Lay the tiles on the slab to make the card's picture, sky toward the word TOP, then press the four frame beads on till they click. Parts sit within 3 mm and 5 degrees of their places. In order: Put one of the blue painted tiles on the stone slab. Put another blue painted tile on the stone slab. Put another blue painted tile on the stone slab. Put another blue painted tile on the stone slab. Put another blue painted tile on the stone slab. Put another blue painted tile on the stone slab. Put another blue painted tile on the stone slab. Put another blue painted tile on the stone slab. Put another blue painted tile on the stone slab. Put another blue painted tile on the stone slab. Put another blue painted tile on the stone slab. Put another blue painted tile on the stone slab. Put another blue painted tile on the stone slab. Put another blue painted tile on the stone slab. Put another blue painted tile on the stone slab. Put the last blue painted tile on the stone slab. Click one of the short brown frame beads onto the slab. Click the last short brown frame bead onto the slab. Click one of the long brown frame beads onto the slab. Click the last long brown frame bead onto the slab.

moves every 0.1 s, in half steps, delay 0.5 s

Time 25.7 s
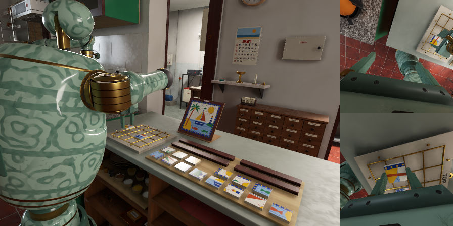C515 R445592504500600499564500577051e495517454 L387533521499600499584500446110e319495509

R499534498
R500518500500500500510
R499508498500500500508
R499500498
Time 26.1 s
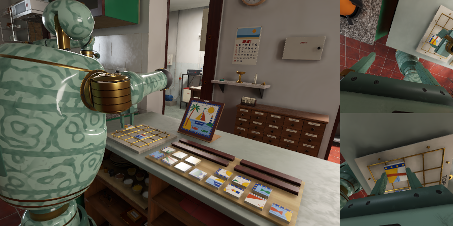C515 R445592505500600500564500577051e494517455 L387533521499600499584500446110e319495509

hold
hold
hold
R499484498
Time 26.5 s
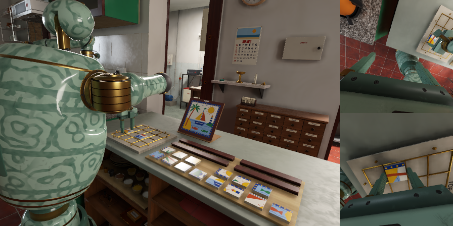C515 R445599505500600499563501578060e493521455 L387533521499600499584500446110e319495509

R505470496
R527464477
R552466454498500501500
R574478435
R590492423
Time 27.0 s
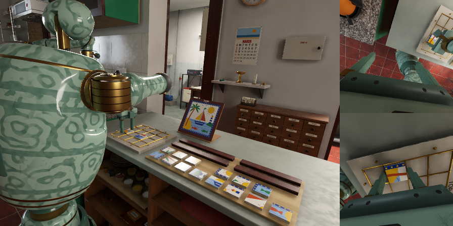C515 R445599504500600500563500578059e493522455 L387533521499600499584500446110e319495509

R594498417
R594500417
R594500417
R594500417
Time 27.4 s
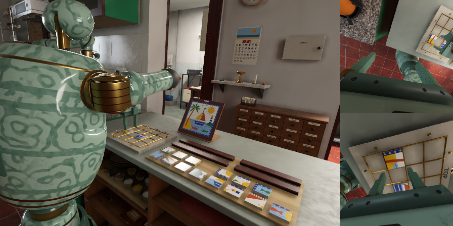C515 R453591498500600499563501578059e501516451 L387533521499600499584500446110e319495509

R596500417
R596500417
R596500417
R594500417
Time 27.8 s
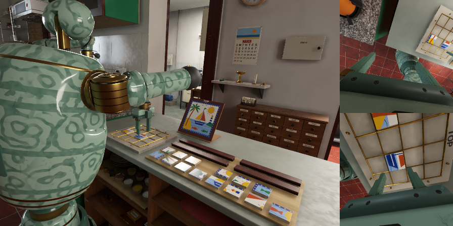C515 R474591481500600500563500578059e521513434 L387533521499600499584500446110e319495509

R595500419
R595500419
R596502417
R596502417
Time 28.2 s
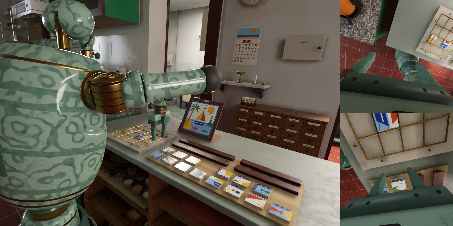C515 R495591463500600500563500578059e534511411 L387533521499600499584500446110e319495509

R595500419
R595500419
R597502418
R598502416
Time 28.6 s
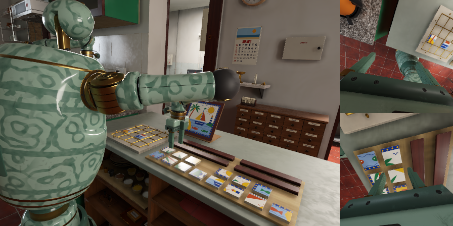C515 R515591445500600500563501578059e540512384 L387533521499600499584500446110e319495509

R598502416
R595500419
R594502422
R589506424499500498500
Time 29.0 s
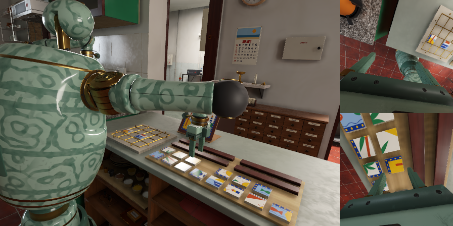C515 R536591428500600499563501578059e537518360 L387533521499600499584500446110e319495509

R571510439
R549512458
R525506478
hold
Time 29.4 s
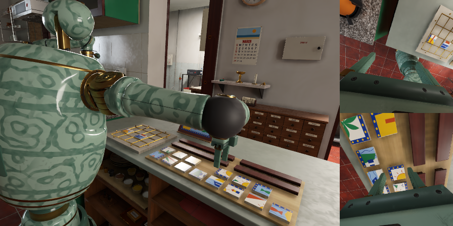C515 R557591410500600499563501578059e530525345 L387533521499600499584500446110e319495509

R501500497
hold
hold
hold
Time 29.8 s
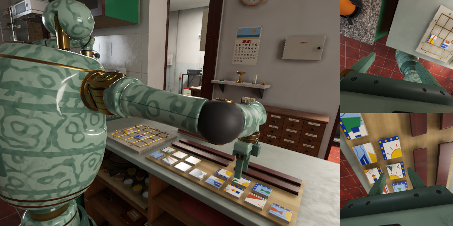C515 R570593399500600499563501578059e528527342 L387533521499600499584500446110e319495509

R501518497
R500536496
R501532497
R500518500
hold
R499500498
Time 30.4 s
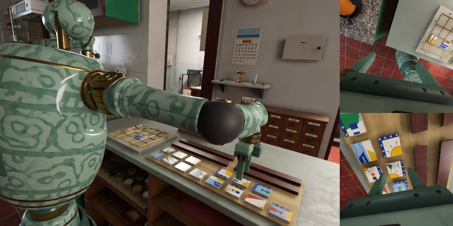C515 R571593398500600498563501578059e528527341 L387533521499600499584500446110e319495509

R501498497500500500487
hold
hold
R498500501
